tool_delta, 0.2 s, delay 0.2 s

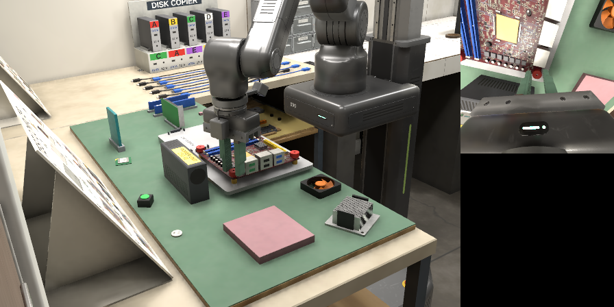R -18 421 875, 0 100 0, 76 0 -65, 23. Base. Camera 483, -2 41 91, 100 6 0

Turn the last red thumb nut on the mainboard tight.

R500499501500500500477 B500500500
